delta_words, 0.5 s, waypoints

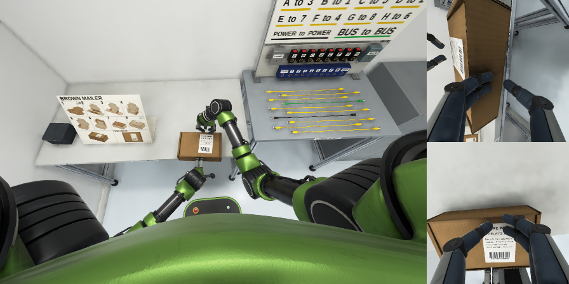R -38 793 441, 0 100 3, 100 0 -2, 16, tips 0 -17 145, 12 16 147, -12 16 146. L -74 863 270, 2 62 79, -2 79 -62, 18, tips 0 18 145, 12 -17 146, -12 -17 146. Base. Camera 1678, 0 91 42, 100 0 0

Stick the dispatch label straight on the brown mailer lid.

R right 1 down 1 away 2 tipaway 0 open 1t500500500i500500500m500500501 L right 2 down 2 away 40 tipaway 0 open 1t500500500i500499500m500500500 B500499500
